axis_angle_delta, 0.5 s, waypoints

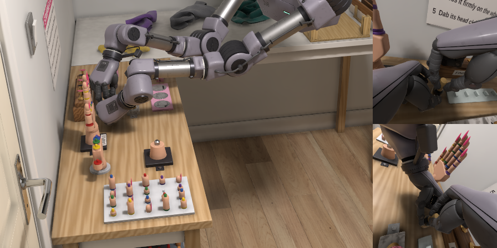R 682 -76 64, 2 2 -100, 82 57 3, 5, tips 13 35 124, 21 52 125, 5 58 126, -12 43 56, -28 40 51. L 685 -74 23, -25 -68 -69, -97 20 16, 8, tips 13 -32 124, 22 -64 125, 5 -45 63, -12 -43 56, -28 -40 51. Base. Camera 1238 1685 949, -38 -80 -47, -89 45 -5

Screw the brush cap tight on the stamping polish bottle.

right position: 0.1 -0.1 0.0; rotation: -0.03 0.01 -1.00 12.4; gripper: 0.0; thumb: 0.8 3.3 -1.6; index: -0.1 -1.3 -0.6; middle: 0.0 -2.1 -1.1; ring: 0.0 0.0 0.0; little: 0.0 0.0 0.0
left position: 0.0 0.0 0.0; rotation: -0.32 -0.61 0.72 0.2; gripper: 0.0; thumb: 0.7 -3.1 -1.3; index: -0.3 3.2 -1.6; middle: 0.0 0.0 0.0; ring: 0.0 0.0 0.0; little: 0.0 0.0 0.0
base: 0.0 0.0 0.0
